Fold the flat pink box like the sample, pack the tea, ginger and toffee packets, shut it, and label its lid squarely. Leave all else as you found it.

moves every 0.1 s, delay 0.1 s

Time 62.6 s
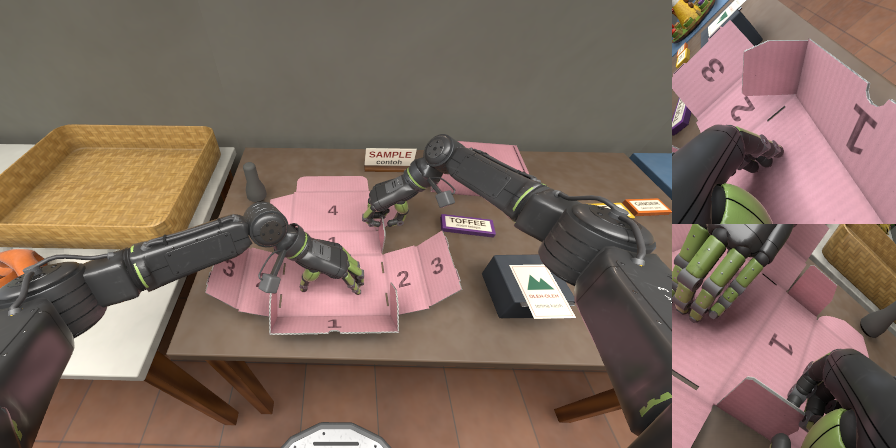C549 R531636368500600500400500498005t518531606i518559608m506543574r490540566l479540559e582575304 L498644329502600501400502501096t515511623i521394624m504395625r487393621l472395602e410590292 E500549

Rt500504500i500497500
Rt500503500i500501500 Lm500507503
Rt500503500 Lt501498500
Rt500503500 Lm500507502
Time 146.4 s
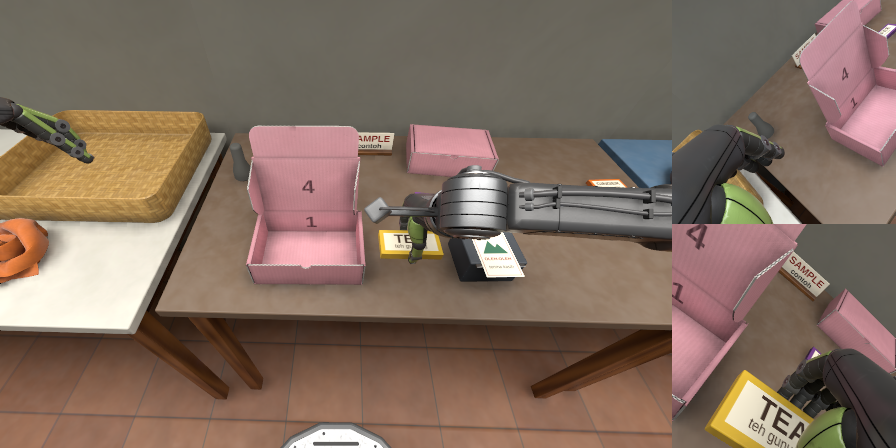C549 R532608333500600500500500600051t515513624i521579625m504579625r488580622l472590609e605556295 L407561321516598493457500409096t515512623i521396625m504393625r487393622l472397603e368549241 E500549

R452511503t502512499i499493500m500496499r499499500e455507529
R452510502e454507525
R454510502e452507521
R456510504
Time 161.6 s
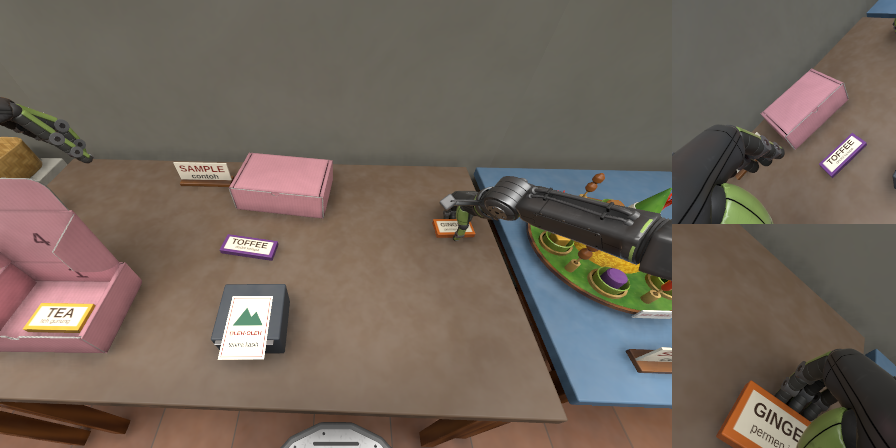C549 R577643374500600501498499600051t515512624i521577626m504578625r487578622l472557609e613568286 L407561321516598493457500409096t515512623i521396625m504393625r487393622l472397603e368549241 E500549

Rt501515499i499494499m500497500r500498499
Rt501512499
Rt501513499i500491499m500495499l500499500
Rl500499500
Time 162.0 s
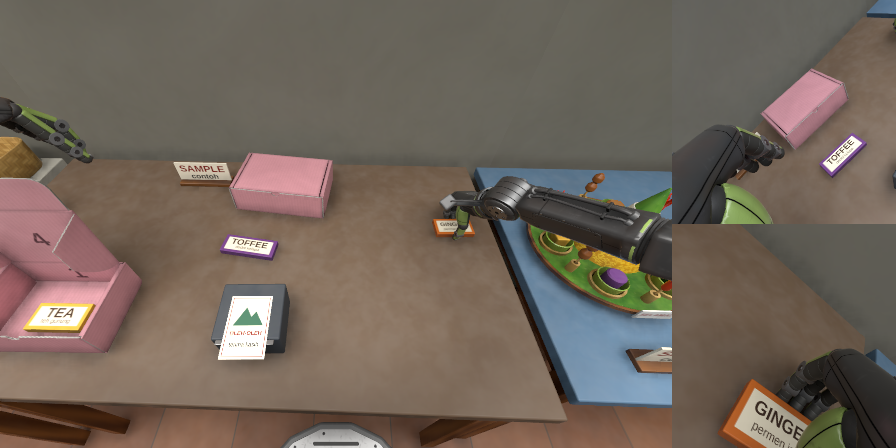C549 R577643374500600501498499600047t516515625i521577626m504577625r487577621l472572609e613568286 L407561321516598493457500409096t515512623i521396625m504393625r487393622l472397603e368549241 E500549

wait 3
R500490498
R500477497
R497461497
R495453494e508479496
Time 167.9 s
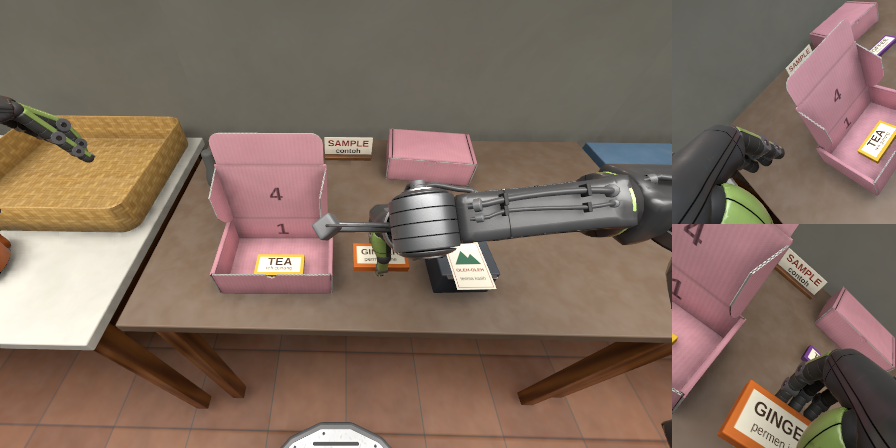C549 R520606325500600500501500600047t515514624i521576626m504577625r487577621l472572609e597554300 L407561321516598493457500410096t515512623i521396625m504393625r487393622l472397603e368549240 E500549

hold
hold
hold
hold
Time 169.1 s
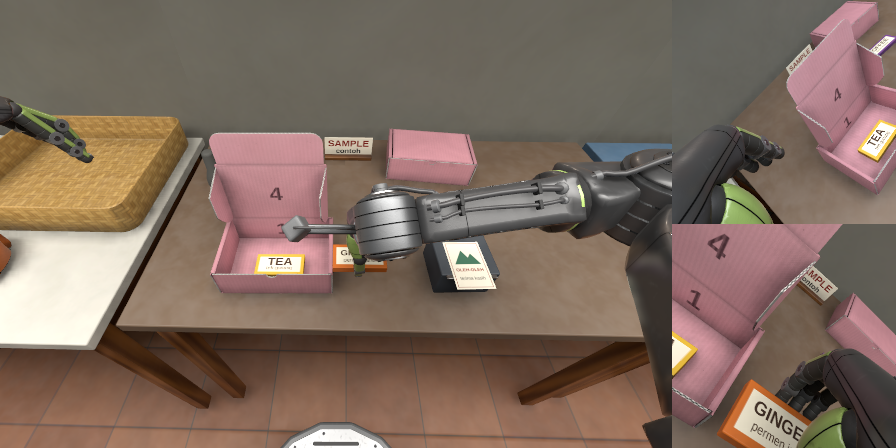C549 R507609327500600500501500600047t515515624i521576626m504577625r488577621l472572609e584557307 L407561321516598493457500409096t515512623i521396625m504393625r487393622l472397603e368549241 E500549

R454511503e452506512 Le500500500
R455510505501499501500e453508508
R457511506e456509505
R459510510e458507502
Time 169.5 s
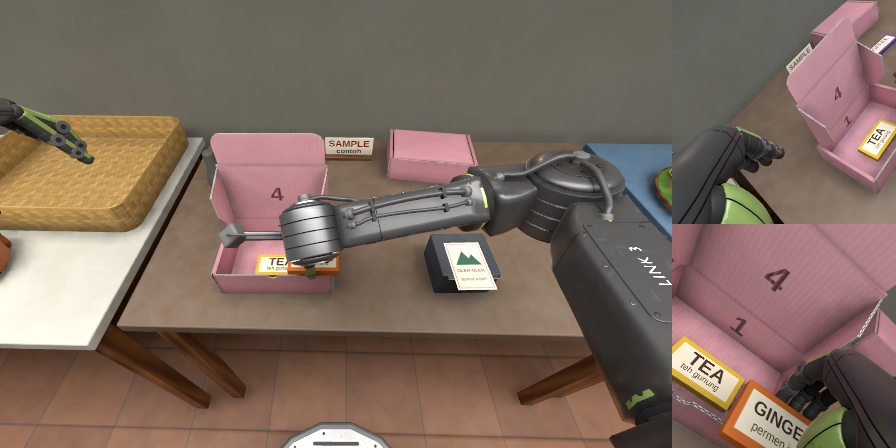C549 R486615330500600500500500600047t515515624i521576626m504577625r488577621l472572609e564560311 L407561321516598493457500409096t515512623i521396625m504393625r487393622l472397603e369549241 E500549

R467510518e466507500
R474508526e474504499
R479508531e477507498
R482507531e479514496
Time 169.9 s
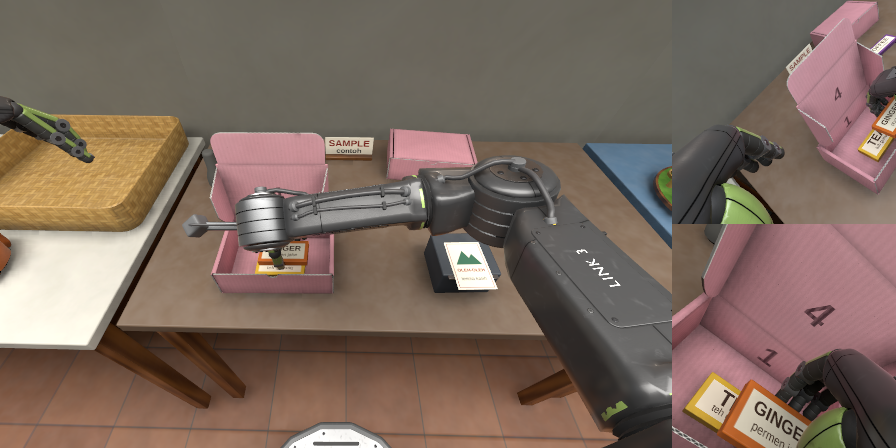C549 R474619340501600500500500600047t515515624i521576626m504577625r488577621l472572609e551563311 L408560321516598493457500409096t515512623i521396625m504393625r487393622l472397603e369549241 E500549

R490504519e488514496
R498500506t502513499i499492499
hold
hold
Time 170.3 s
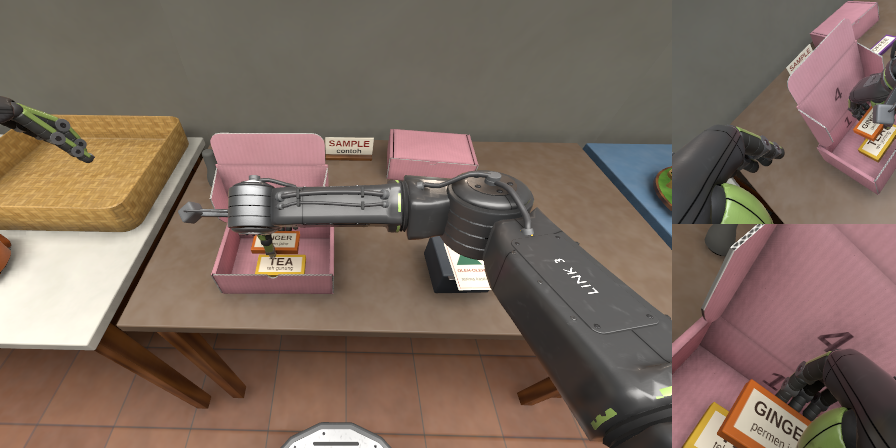C549 R471621345500600500500500600047t516515624i521577626m504577625r488577621l472572609e548566310 L408561321516598493457500409096t515512623i521396625m504393625r487393622l472397603e369549241 E500549

hold
hold
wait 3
R501501499t499513498
R501515500e498518496
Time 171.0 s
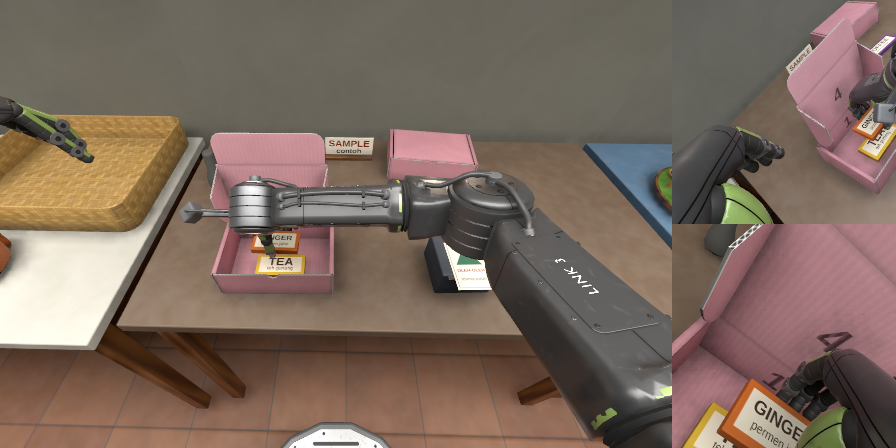C549 R471621345500600500500500600047t517515624i521577626m504577625r488577621l472572609e548567310 L408561321516598493457500409096t515512623i521396625m504393625r487393622l472397603e369549241 E500549

R501530501e497528493
R502534501
R502530501e496523492
R501522500e497520492
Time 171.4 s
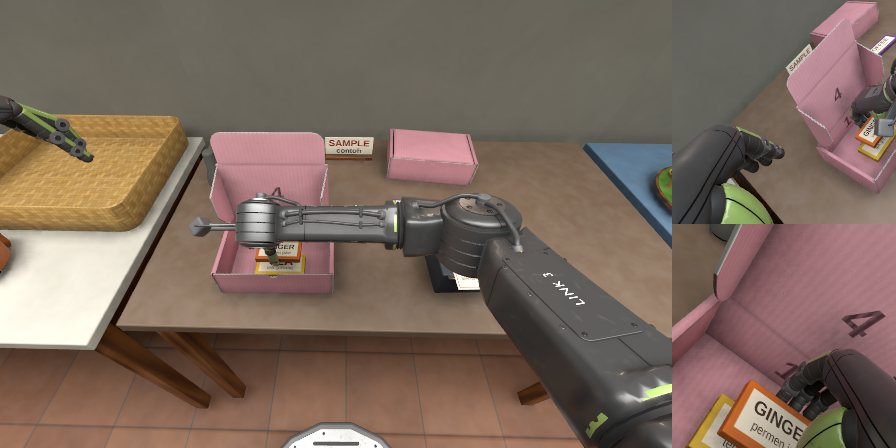C549 R471633346500600500500500600047t516515624i521577626m504577625r488577622l472572609e547578307 L408561321516598493457500409096t515512623i521396625m504393625r487393622l472397603e369549241 E500549

R501514499e497515494
R501505499
R501501498
hold
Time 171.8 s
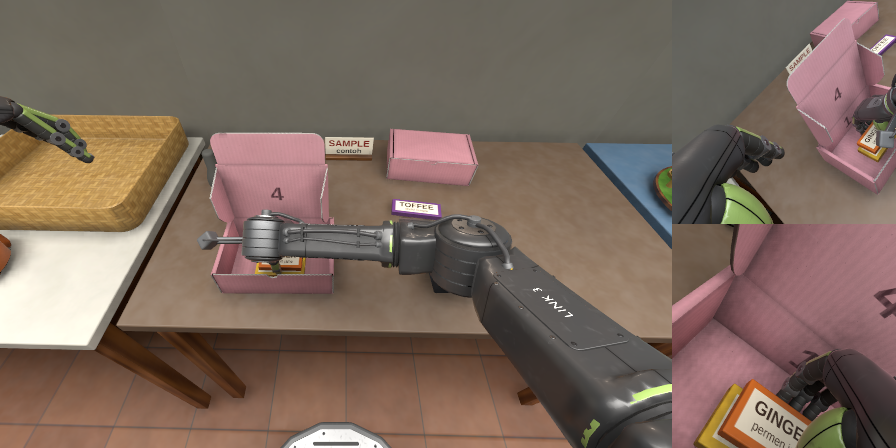C549 R471638346500600500500500600047t516515624i521577626m504577625r488577622l472572609e547581305 L408561321516598493457500409096t515512623i521396625m504393625r487393622l472397603e369549241 E500549

hold
Rt500511499i500493499m500496499
Rt500505500i500497500m500498500
Rt500499500i500501500m500501500r500501500l500501500
Rt500497500i500503500m500503500r500503500l500503500
R501500499t500496500i500505500m500505500r500505500l500505500
Rt500487500i500514500m500513500r500513500l500518499
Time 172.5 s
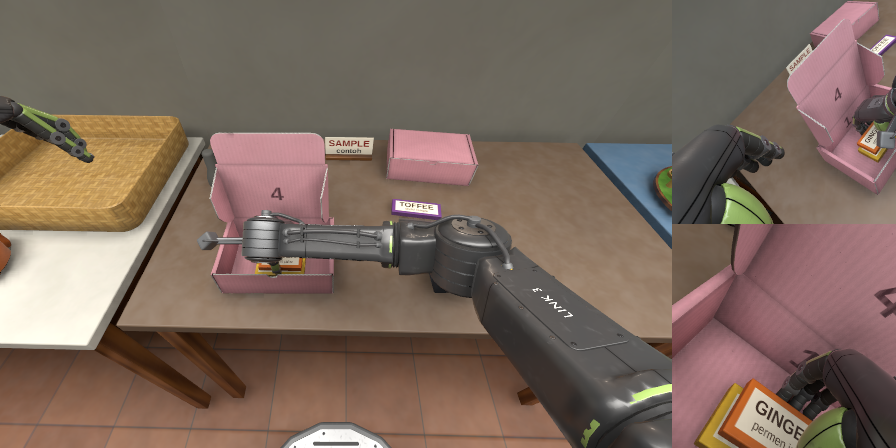C549 R471639346500600500500500600053t515512624i521580626m504580625r488580622l472575609e547582305 L408561321516598493457500409096t515512623i521396625m504393625r487393622l472397603e369549241 E500549

Rt500487500i500512500m500511500l500515499
Rt500489499i500507499
Rt500498500
Rt500502500
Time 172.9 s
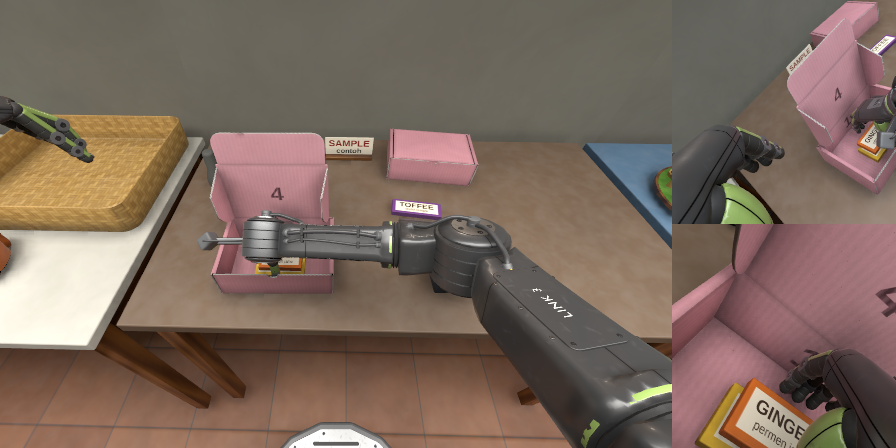C549 R471639346500600500500500600076t515500624i521591625m504591625r488591622l472590608e547582305 L408561321516598493457500409096t515512623i521396625m504393625r487393622l472397603e369549241 E500549

Rt500503500
R501490499
R501479499t500501500
R501466498
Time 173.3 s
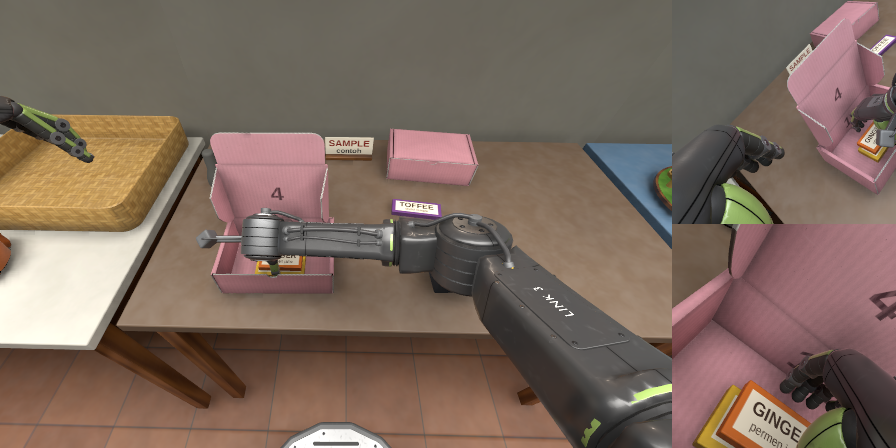C549 R471634346500600500500500600073t515502624i521591625m504591625r488591622l472590608e547580306 L408561321516598493457500409096t515512623i521396625m504393625r487393622l472397603e369549241 E500549

R502455495
R508459485e508482507
R516472472e516489505
R526484466e523498502
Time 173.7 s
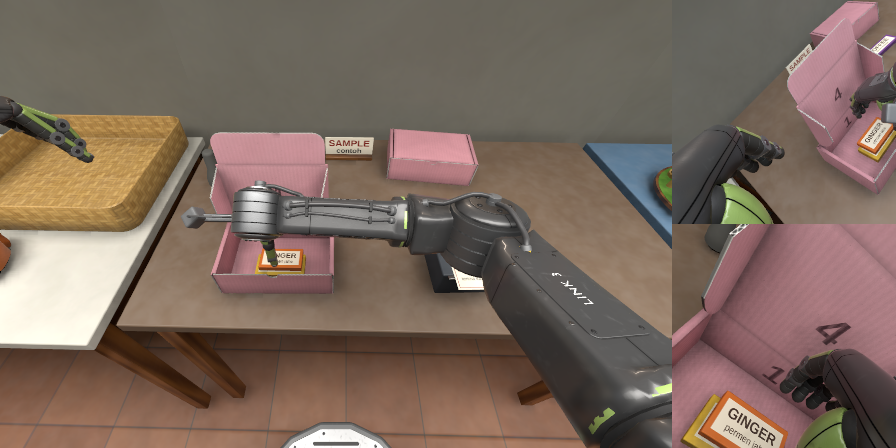C549 R474619340500600500500500600073t515503624i521591625m504591625r488591622l472590608e552573308 L408561321516598493458500409096t515512623i521396625m504393625r487393622l472397603e369549241 E500549

R533490466e528501500
R541494475e536501499
R549497487e545500496
R554498495e550500492
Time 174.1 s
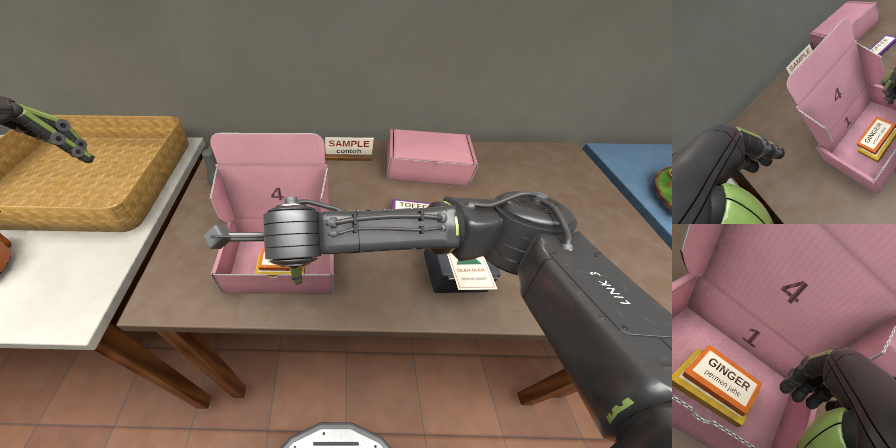C549 R491616330500600501500499600073t515503624i521591625m504591625r488591622l472590608e569574308 L408561321516598493457500409096t515512623i521396625m504393625r487393622l472397603e369549241 E500549

R555498499e552496489
R551499506499501500500
R546499514
R541499524500502499500
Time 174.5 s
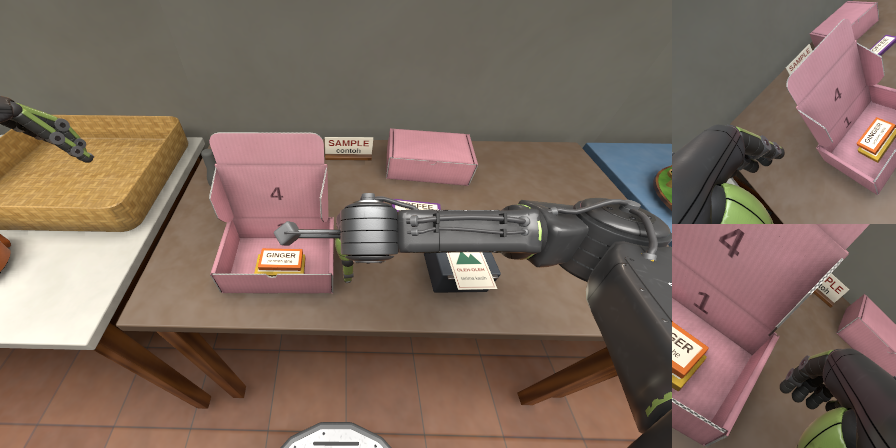C549 R512615333499600500501500600073t515503624i521591625m504591625r488591622l472590608e590572302 L407560321516598493457500410096t515512623i521396625m504393625r487393622l472397603e368549241 E500549

R537500533500503499500
R534501540500503500500e519491491
R532501543500503500500
R532500544500503500500
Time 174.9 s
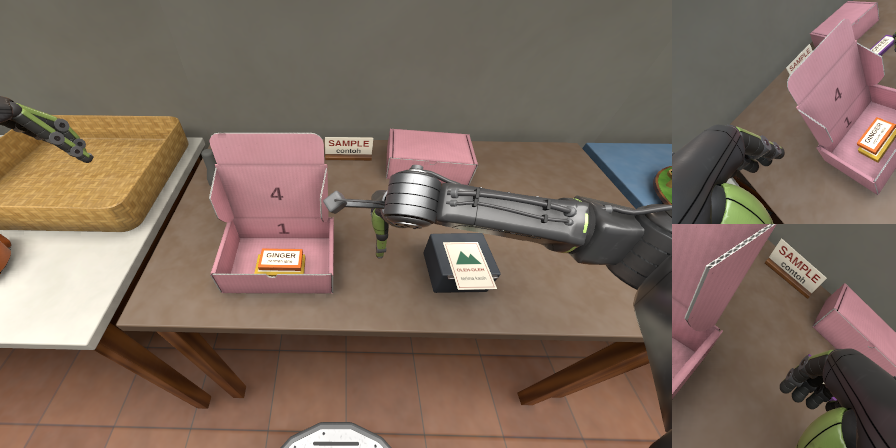C549 R528616349500600499505501600073t515503624i521591625m504591625r488591622l472590608e599569297 L407561321516598493457500409096t515512623i521396625m504393625r487393622l472397603e368549241 E500549

R532500543501504500500
R532500543501504500500
R532501543501503500500
R532501544501503500500e496495504
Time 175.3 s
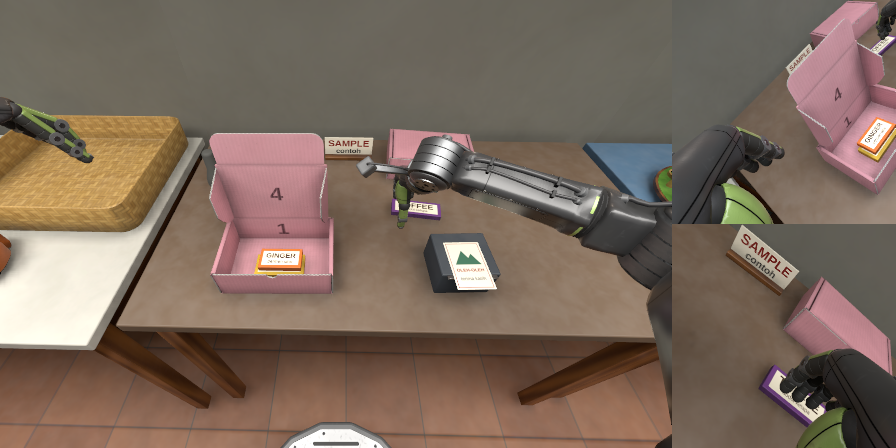C549 R541616369500600499510501600073t515503624i521591625m504591625r488591622l472590608e601568297 L407561321516598493457500409096t515512623i521396625m504393625r487393622l472397603e368549241 E500549

R531501543501504500500
R529503541501503500500
R527507537501503500500
R519520524
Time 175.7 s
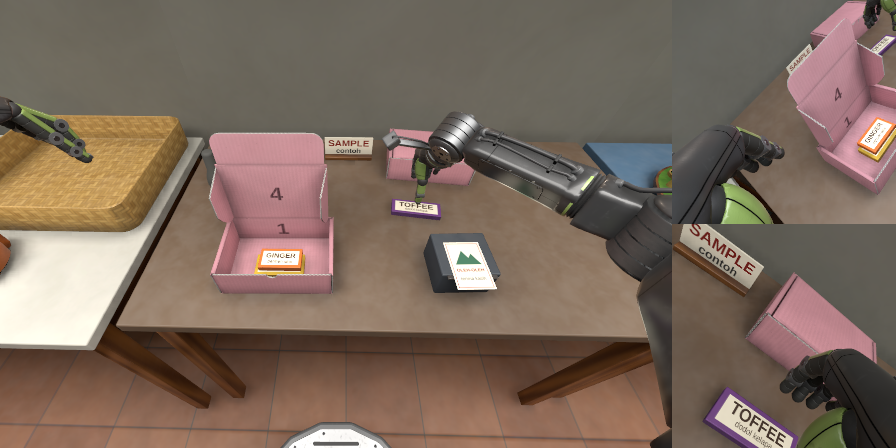C549 R554618387500600499515501599073t515503624i521591625m504591625r488591622l472590608e596567299 L407561321516598493457500409096t515512623i521396625m504393625r487393622l472397603e368549240 E500549

R509533510
R502528502
hold
hold
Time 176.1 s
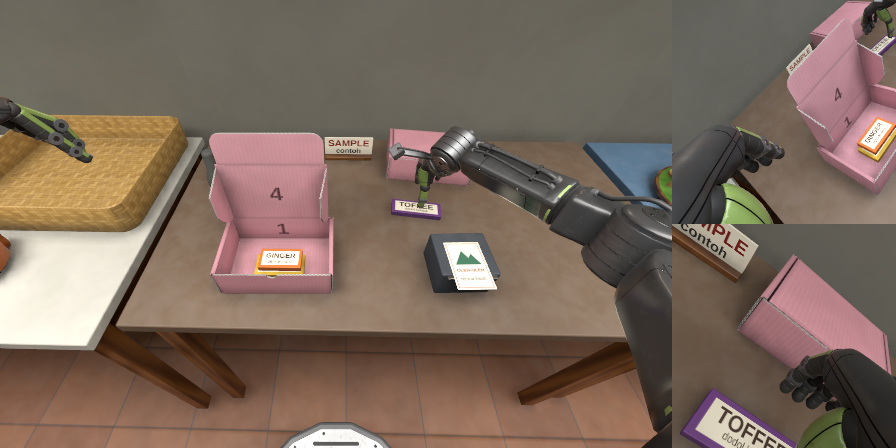C549 R557628390500600500515500599073t515503624i521591625m504591625r488591622l472590608e593572300 L407561321516598493457500409096t515512623i521396625m504393625r487393622l472397603e368549240 E500549

hold
hold
hold
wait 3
R501519499500501500500
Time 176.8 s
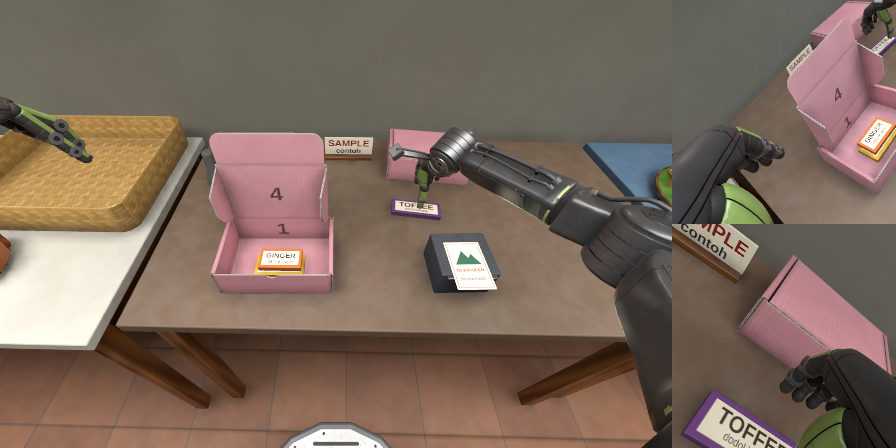C549 R557628390500600500515500599073t515503624i521591625m504591625r488591622l472590608e594572300 L407561321516598493457500409096t515512623i521396625m504393625r487393622l472397603e368549240 E500549

R500536500500502500500e489514500
R500537499e489513501
R501524500
R501513499
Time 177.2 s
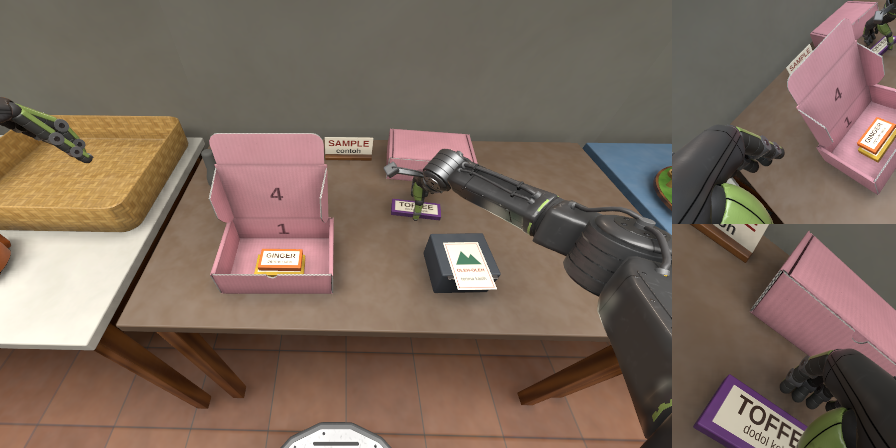C549 R557642390500600500517500599073t515503624i521591625m504591625r488591622l472590608e590577300 L407561321516598493457500409096t515512623i521396625m504393625r487393622l472397603e368549240 E500549

hold
hold
hold
R501501498499501501500
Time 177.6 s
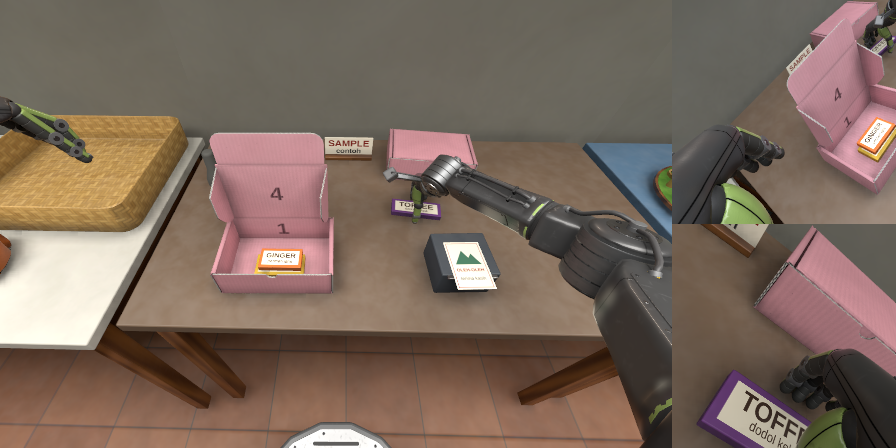C549 R557643391500600501517499599073t515503624i521591625m504590625r488591622l472590608e589578300 L407561321516598493457501409096t515512623i521396625m504393625r487393622l472397603e368549241 E500549

Rt500506500i500494500m500495500r500495500l500492501
R501501498 L501499499
Ri500494500r500495500
Rt500505500i500494500m500495501r500495500l500495500
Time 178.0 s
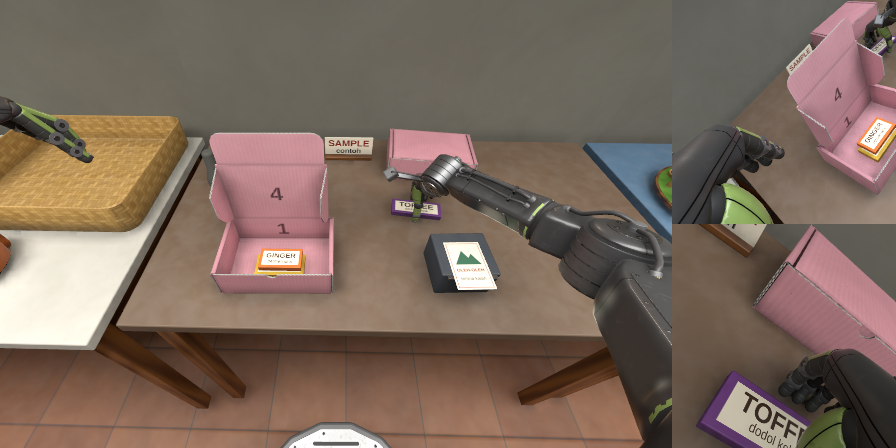C549 R557643391500600501518499598064t515508624i521586625m504587625r488586621l472583609e589578300 L407561321516598493457500409096t515512623i521396625m504393625r487393622l472397603e368549240 E500549

Rt500505500i500494500m500495501r500495500l500495500
Rt500505500i500495500r500495500l500495500
Rt500504500i500495500m500495500r500495500l500495500
Rt500504500i500495500m500495500r500495500l500495500
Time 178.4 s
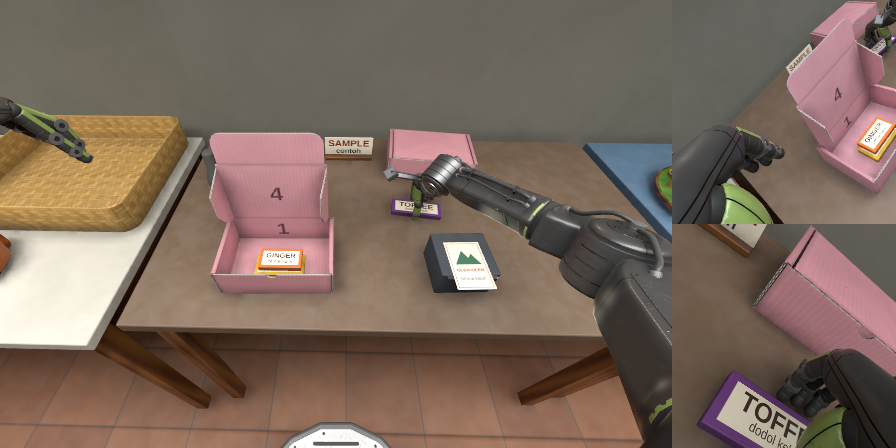C549 R557642391500600501518499598054t515513624i521579625m504585625r488580622l472577609e589578300 L407561321516598493457500409096t515512623i521396625m504393625r487393622l472397603e368549240 E500549

Rt500504500i500495500m500495500r500495500l500495500
Rt499500500i500499500m500495500r500495500l500495500
Ri500501500m500495500r500499500l500495500
Rm500495500r500501500l500495500
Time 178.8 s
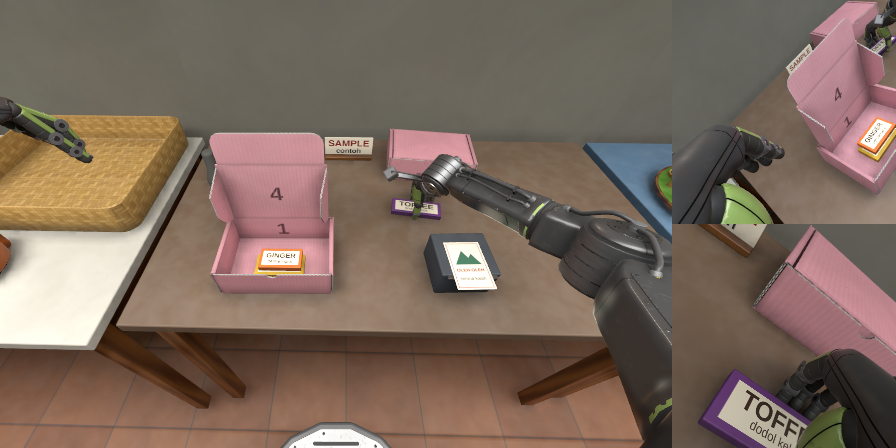C549 R557643391500600501518499598050t515513624i521577625m504580625r488576622l472570609e589578300 L407561321516598493457500409096t515512623i521396625m504393625r487393622l472397603e368549240 E500549

Rm500495500l500495500
Rm500495500l500495500
Rm500495500l500495500
Rm500495500l500495500
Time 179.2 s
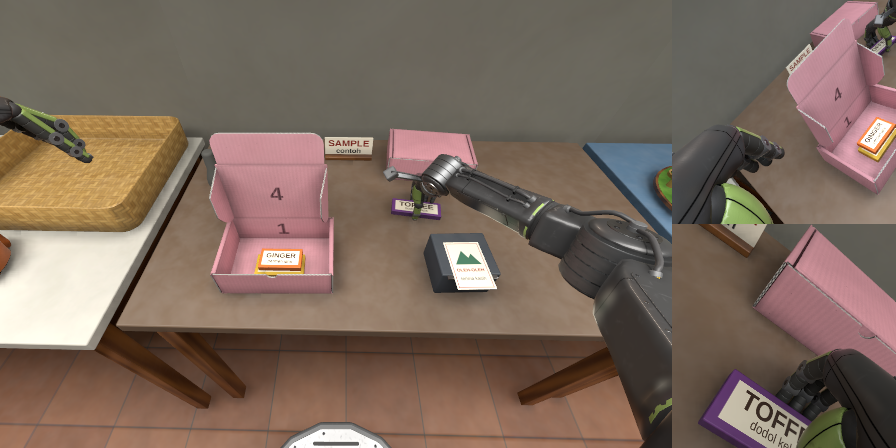C549 R557643391500600500518500598049t515513624i521577625m504576625r488577622l472564609e589578300 L407561321516598493457500409096t515512623i521396625m504393625r487393622l472397603e368549241 E500549

Rt500506500i500499500m499500500l500510500
Rt501510499i500496500m500499500r500499500
Rt501514499i500494500
Rm500498500r500498500
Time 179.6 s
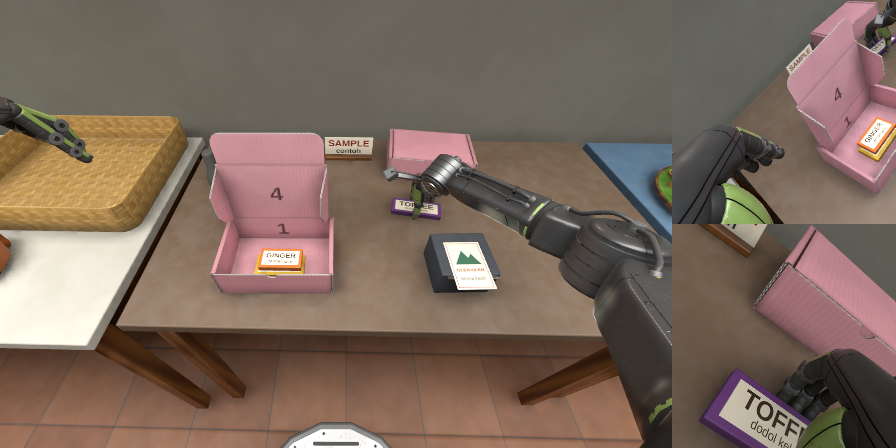C549 R557643391500600500518500598046t515516624i521577625m504577625r488577622l472573609e589578300 L407561321516598493457500409096t515512623i521396625m504393625r487393622l472397603e368549241 E500549

Rt500512498i500492499m500495499l500499500
Rl500499500
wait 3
R500488497
R499474495
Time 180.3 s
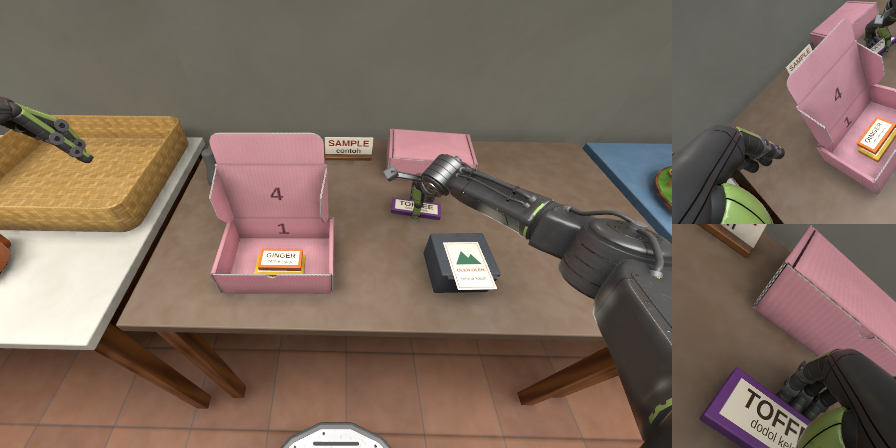C549 R557642390500600500518500598045t515516624i521576625m504576625r488576622l472573609e590577300 L407561321516598493457500409096t515512623i521396625m504393625r487393622l472397603e368549240 E500549

R496459492
R492452486
R487455479500499500500
R482465472500498500500e513484497
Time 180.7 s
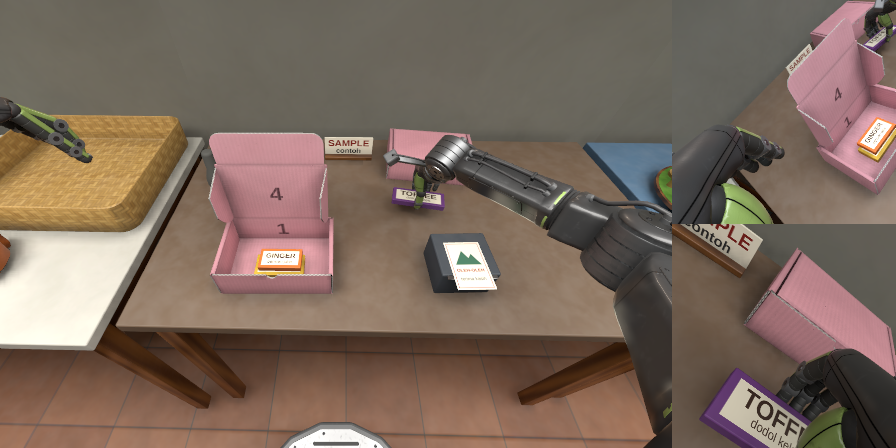C549 R553625386500600500518500598045t515516624i521576625m504576625r488576622l472573609e596570299 L407561321516598493457500409096t515512623i521396625m504393625r487393622l472397603e368549240 E500549

R477478465500497500500
R473488458499496500500
R470494454499496500500
R469496453499496500500t499512498m501495499r500498500
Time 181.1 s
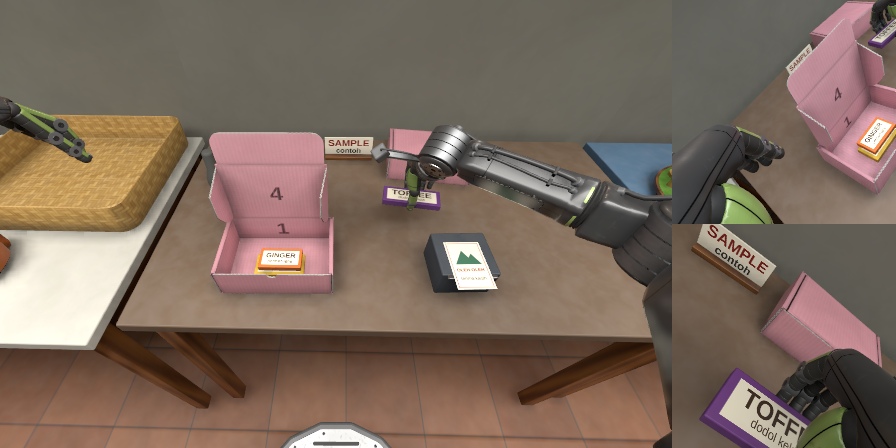C549 R543617370500600500513500599045t515516624i521576625m504576625r488576622l472573609e601568297 L407560321516598493457500410096t515512623i521396625m504393625r487393622l472397603e368549240 E500549

R468497453500496500500e498501501
R468496453500496501500
R469496454499496501500
R469497454499496500500
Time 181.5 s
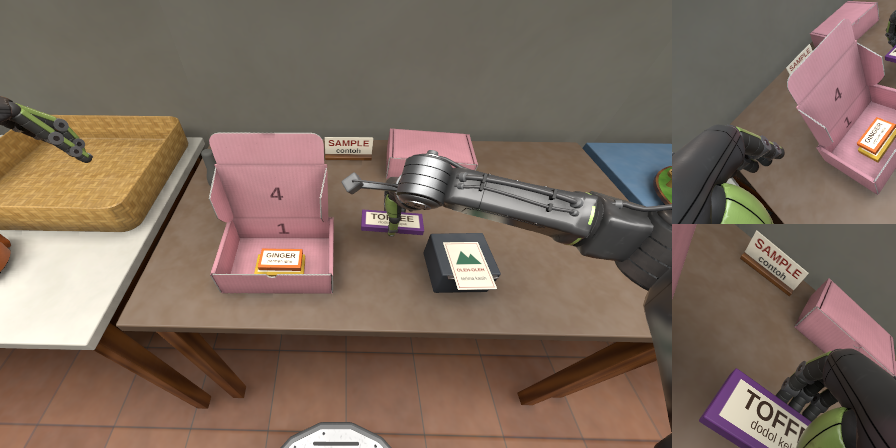C549 R528616350500600501507499600045t515516624i521576625m504576625r488576622l472573609e599570297 L407561321516598493457500409096t515512623i521396625m504393625r487393622l472397603e368549241 E500549

R468497456499496500500
R465497460499496500500e475503513
R461497470500497500500
R457498481500498500500
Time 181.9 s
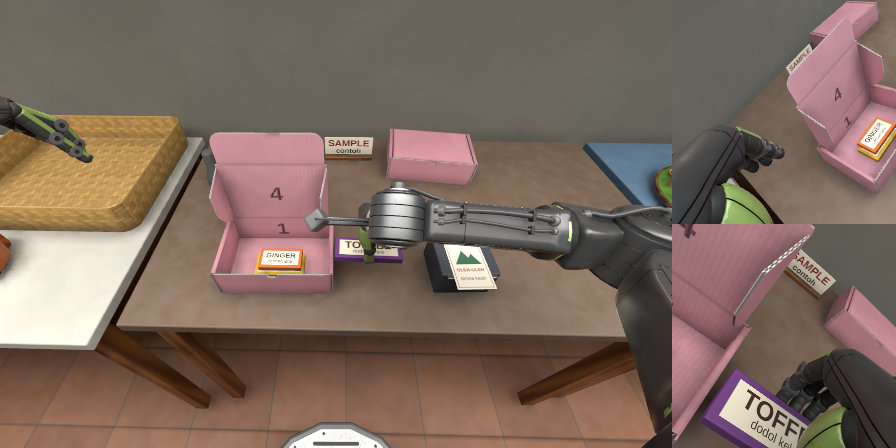C549 R513615333500600500502500600045t515516624i521576625m504576625r488576622l472573609e588572303 L407561321516598493457500409096t515512623i521396625m504393625r487393622l472397603e368549241 E500549

R453500490
R450501497
R450501502e448501509
R452501505e452498506
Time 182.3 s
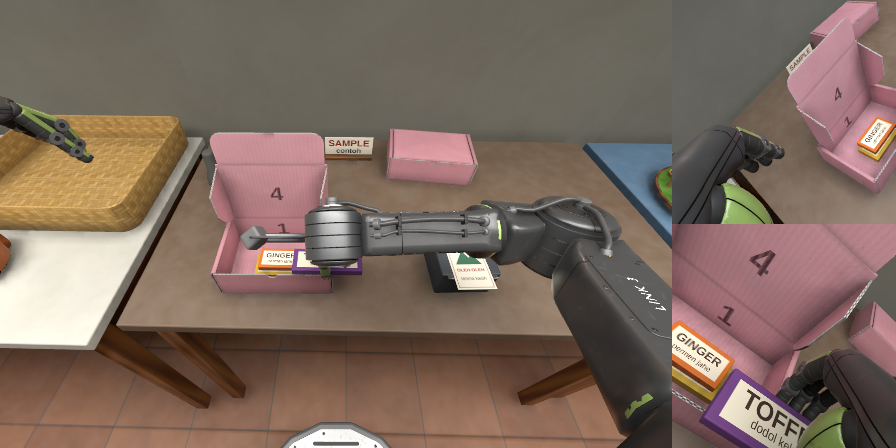C549 R492616330500600500501500600045t515516624i521576625m504576625r488576622l472573609e566574308 L407561321516598493457500409096t515512623i521396625m504393625r487393622l472397603e369549241 E500549

R460503514e460497503
R469506524
R476507532
R481508533
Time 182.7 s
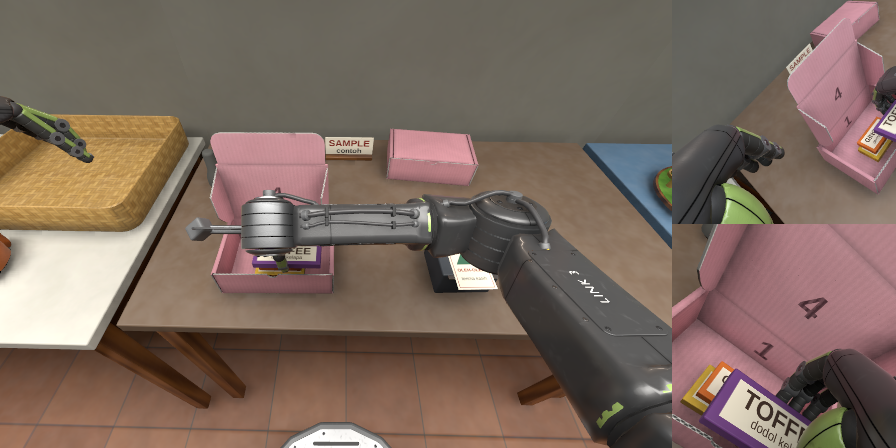C549 R475618338500600500501500600045t515516624i521576625m504576625r488576622l472573609e552573309 L408561321516598493458500409096t515512623i521396625m504393625r487393622l472397603e369549241 E500549

R490505521
R498501507
hold
R502498499
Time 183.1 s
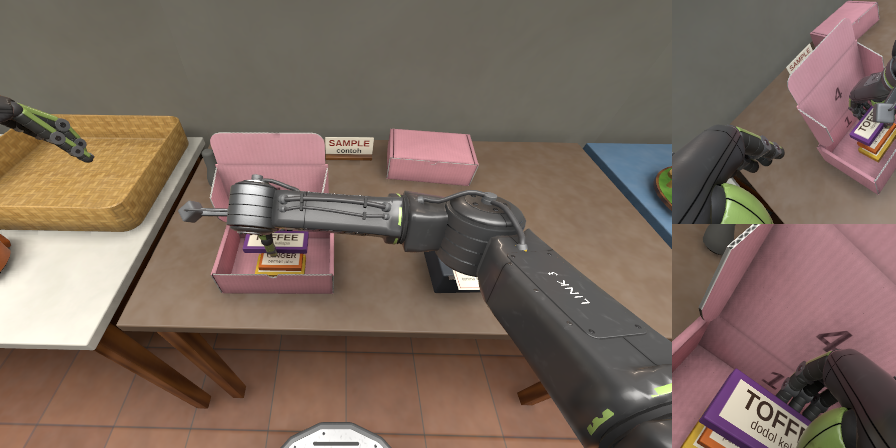C549 R471620345500600500501500600045t515516624i521576625m504576625r488576622l472573609e548574308 L408561321516598493457500410096t515512623i521396625m504393625r487393622l472397603e369549241 E500549

hold
hold
hold
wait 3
R501513501
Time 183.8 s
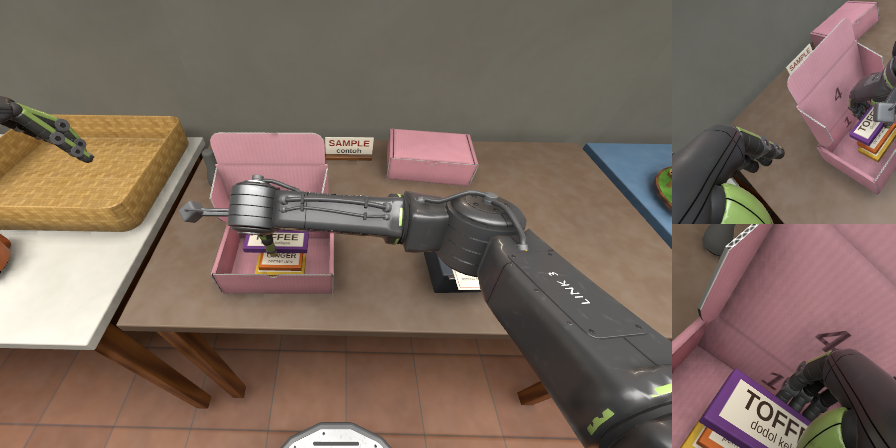C549 R471620345500600500500500600045t515516624i521576625m504576625r488576622l472573609e548574308 L408561321516598493457500409096t515512623i521396625m504393625r487393622l472397603e369549241 E500549

R501526502500499500500
R500528501e497511496
R500522500
R501515499
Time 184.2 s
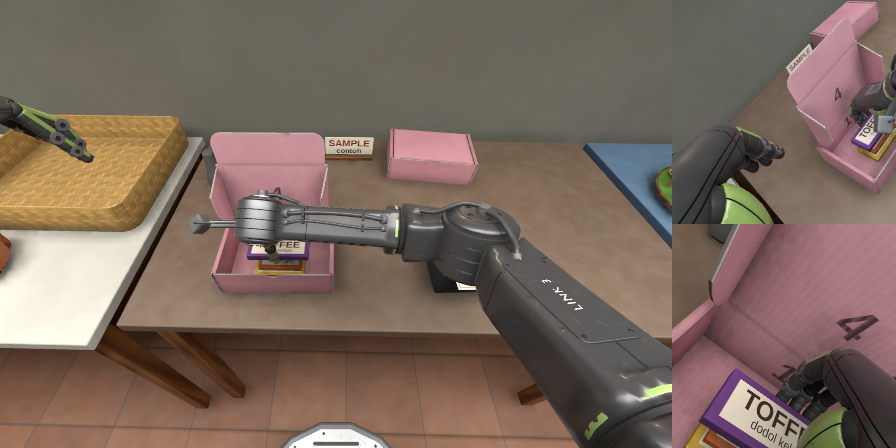C549 R471631346500600500500500600045t515516624i521576625m504576625r488576622l472573609e548578306 L408561321516598493457500409096t515512623i521396625m504393625r487393622l472397603e369549241 E500549

R501510499
R501504499
hold
hold
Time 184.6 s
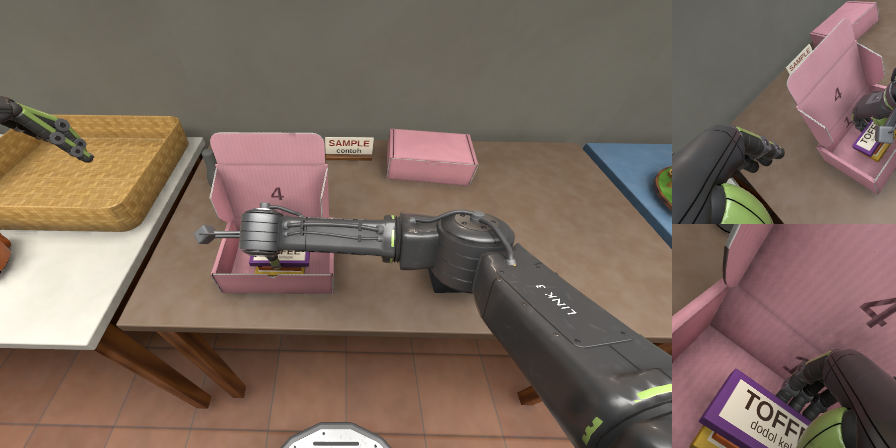C549 R471635346500600500500500600045t515516624i521576625m504576625r488576622l472573609e547580306 L408561321516598493457500410096t515512623i521396625m504393625r487393622l472397603e369549241 E500549

Rt501513499m500496499r500498499
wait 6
Rt500508499i500496499m500497499r500499500
R501500500t500501500i500499500m500499500r500499500
Rt500498500i500502500m500502500r500502500l500502500
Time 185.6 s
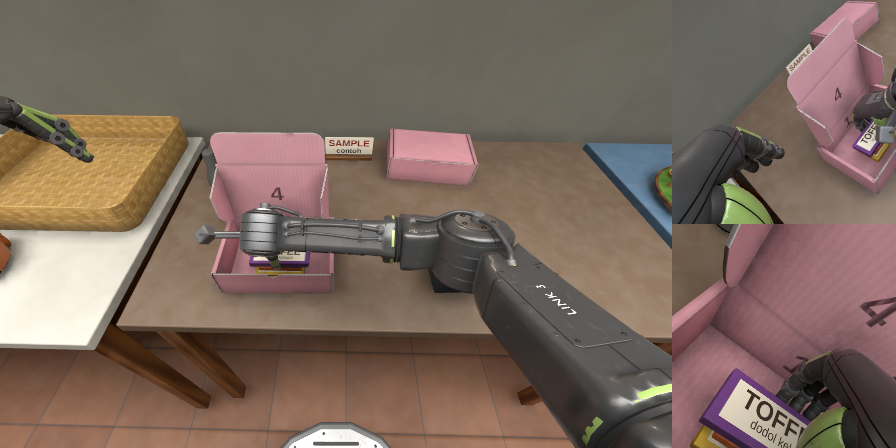C549 R471635346500600500500500600046t515515625i521576625m504576625r488576621l472573609e547580306 L408561321516598493457500409096t515512623i521396625m504393625r487393622l472397603e369549241 E500549

R501499499t500497500i500504500m500504500r500504500l500504500
Rt500493500i500508500m500509500r500509500l500512500
Rt500493500i500508500m500508500r500508500l500512500
Rt500496500r500506500
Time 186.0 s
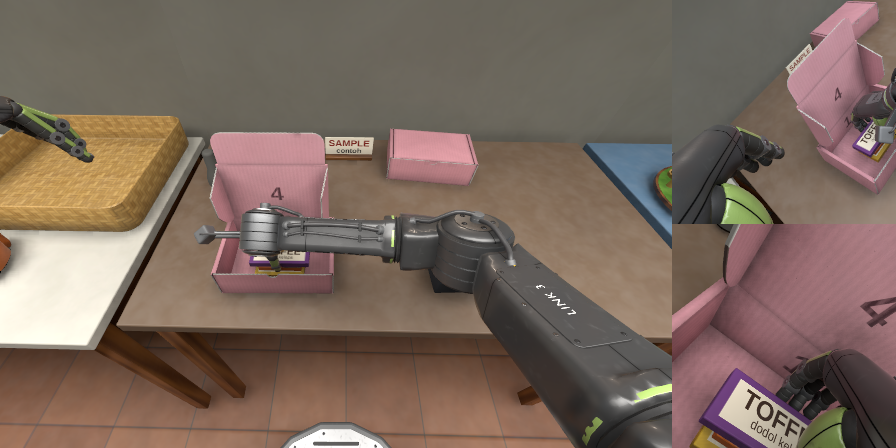C549 R471635346500600500500500600057t515510625i521582625m504582625r488582622l472581610e547580306 L408561321516598493457500409096t515512623i521396625m504393625r487393622l472397603e369549241 E500549

hold
Rl500502500
hold
R501495499
R501487499
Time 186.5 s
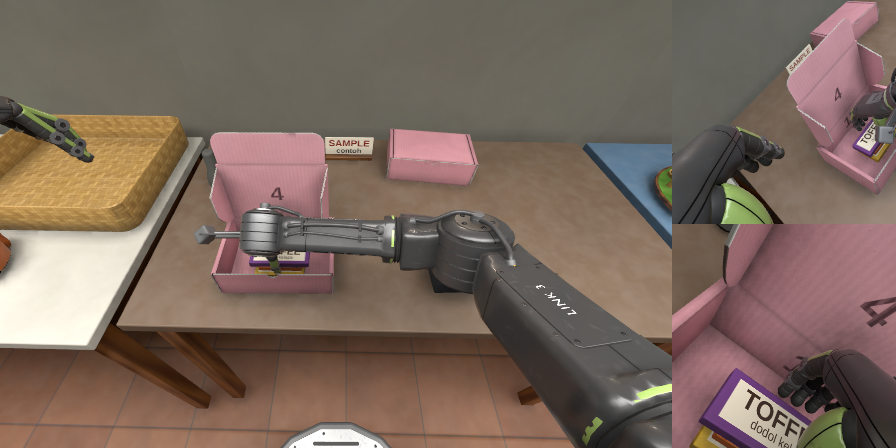C549 R471634346500600500500500600063t515507625i521586625m504586625r488586621l472588609e547580306 L408561321516598493457500410096t515512623i521396625m504393625r487393622l472397603e369549241 E500549

R501475498
R501462497
R501461496e500480506
R501477497
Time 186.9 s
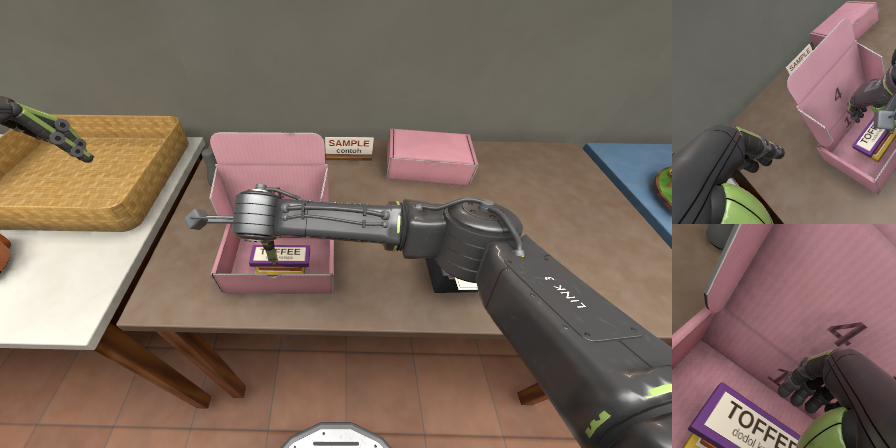C549 R471621345500600500500500600063t515507625i521586625m504586625r488586621l472588609e548574308 L408561321516598493457500409096t515512623i521396625m504393625r487393622l472397603e369549241 E500549

hold
hold
hold
R502498498500499500500i500498500m500499500r500499500l500499500 L503499500
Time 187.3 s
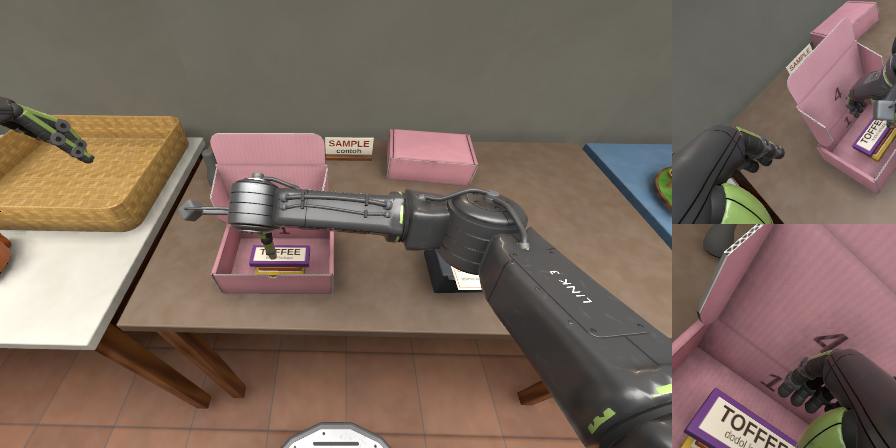C549 R471620345500600500500500600063t515507625i521586625m504586625r488586621l472588609e548573308 L408561321516598493457500409096t515512623i521396625m504393625r487393622l472397603e369549241 E500549

R508497493500493502500t500511500i500487500m500488500r500488500l500489500 L509501506504497499500
R516495488499486503500l500489500 L516503513508494499500
R520494485498483503500t500511500i500488500m500488500r500488500l500490499 L520504516509492499500
R520494485498483504500t500509500i500495500m500495500r500495500l500497500 L521504516509493499500
